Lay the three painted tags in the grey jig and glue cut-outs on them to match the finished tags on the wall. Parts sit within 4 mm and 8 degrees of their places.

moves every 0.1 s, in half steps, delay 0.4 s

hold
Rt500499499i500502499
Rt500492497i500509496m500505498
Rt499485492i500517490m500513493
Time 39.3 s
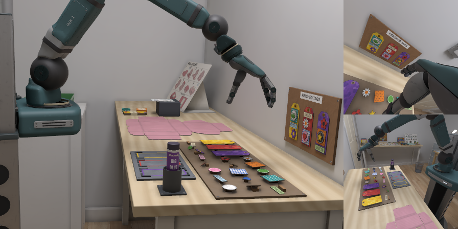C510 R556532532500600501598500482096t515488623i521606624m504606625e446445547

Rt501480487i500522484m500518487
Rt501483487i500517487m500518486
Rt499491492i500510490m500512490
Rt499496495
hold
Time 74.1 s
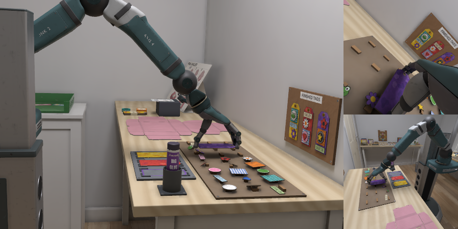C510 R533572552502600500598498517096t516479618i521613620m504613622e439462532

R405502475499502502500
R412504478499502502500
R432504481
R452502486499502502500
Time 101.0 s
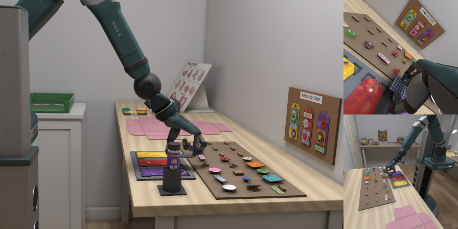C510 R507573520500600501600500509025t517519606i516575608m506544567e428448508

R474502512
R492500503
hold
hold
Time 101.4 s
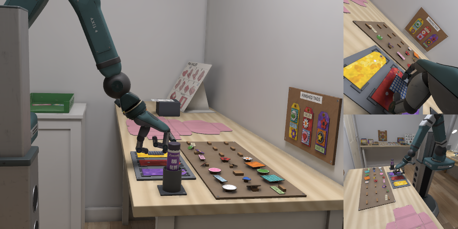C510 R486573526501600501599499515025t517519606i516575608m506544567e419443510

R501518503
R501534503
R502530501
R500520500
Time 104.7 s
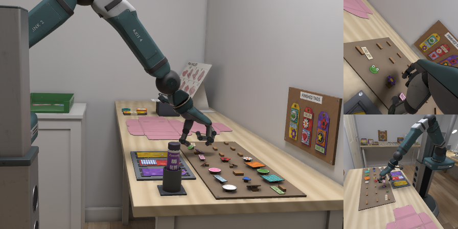C510 R523573555499600500595501530035t516513610i515582612m506544574e436457522

R578502555501496498500
R561502542
R543500529501498498500
R522498515
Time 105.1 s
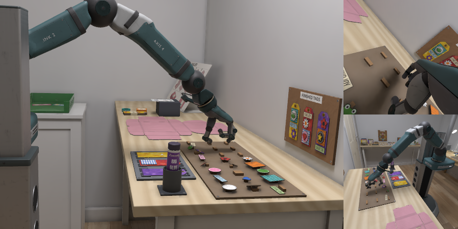C510 R542573568499600500594501534035t516513610i515582612m506544574e446471528

hold
hold
hold
hold
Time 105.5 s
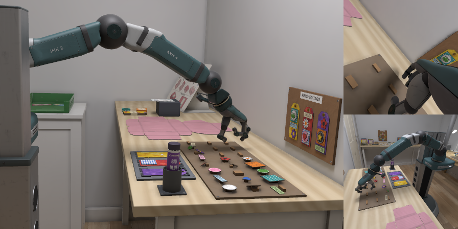C510 R554573576499600500593501536035t516513610i515582612m506544574e453486532

B494500500
R500500500 B484500500
B472500500
B462500500
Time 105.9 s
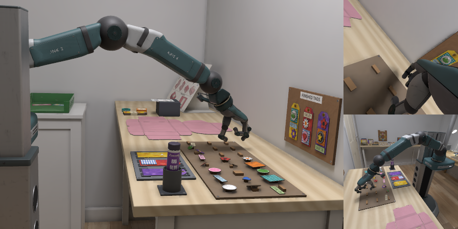C510 R554573576500600500593500536035t516513610i515582612m506544574e453487533

B453500501
B446500501
B440500501
B436500501
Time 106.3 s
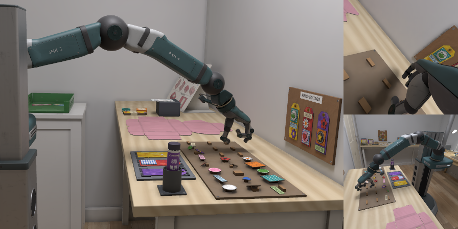C510 R556573568500600500593500536035t516513610i515582612m506544574e454487526

B434500501
B434500500
B437500500
B442500501
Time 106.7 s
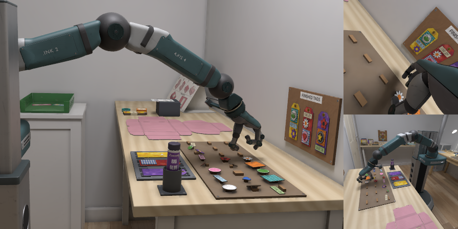C510 R560573544500600500593500537035t516513610i515582612m506544574e458487504

B448500501
B455500501
B465500500
B476500500
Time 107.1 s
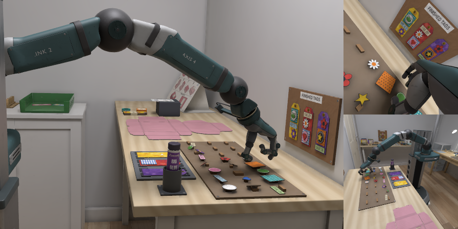C510 R565573516500600500593500537035t516513610i515582612m506544574e463487476

B488500500
hold
hold
hold
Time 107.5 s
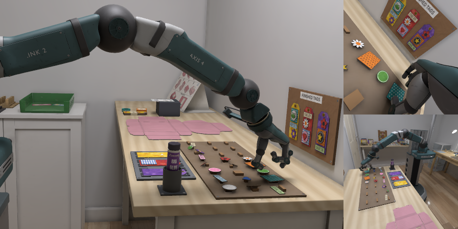C510 R568573499500600500593500537035t516513610i515582612m506544574e466487456

hold
R500516496
R500530496
R500530496
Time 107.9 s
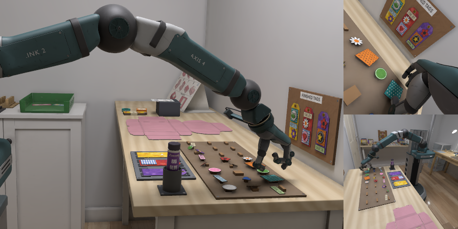C510 R568573498500600500593500537035t516513610i515582612m506544574e466487453

R501520498
R500514500
R500510500
hold
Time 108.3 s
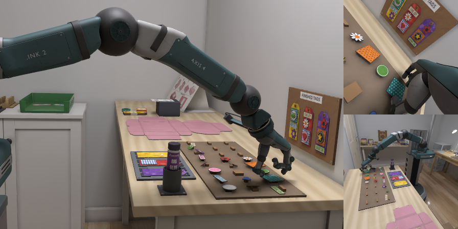C510 R568577497500600500593500537035t516513610i515582612m506544574e467488453

hold
Rt501505496i501494496
hold
Rt500504497
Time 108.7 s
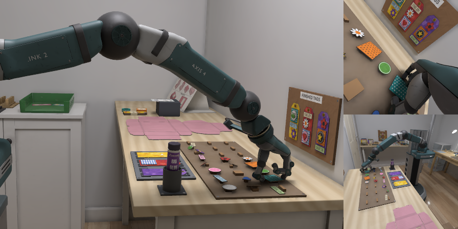C510 R568580497500600500593500537035t516513610i515582612m506544574e468490453

Rt500505499i500497499
Rt500502500
Rt500503499i500497499m500500497
hold
Rm500500497
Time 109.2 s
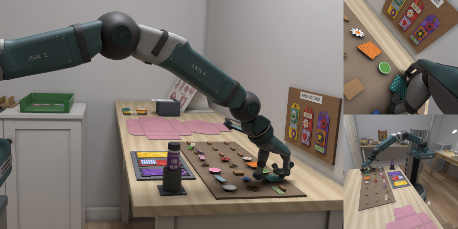C510 R568580497500600500593500537027t517517607i516576608m506544574e468490453

Rt500502500m500500497
Ri501497500m500500497
Rm500500497
R500500500
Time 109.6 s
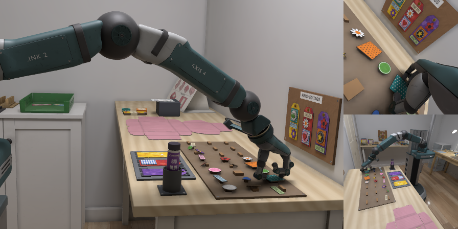C510 R568580497500600500593500537025t516519606i516575607m506544572e468490453

R500494500
R500484500
R500470500t500503499i500497499m500501499
R500462500
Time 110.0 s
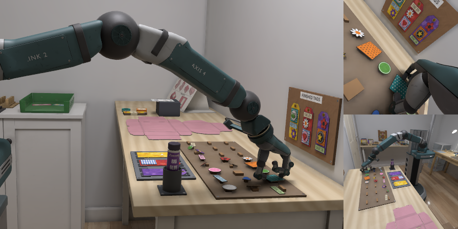C510 R568580497500600500593500537025t516519606i517575608m506544568e468490453

R500472500
hold
hold
hold
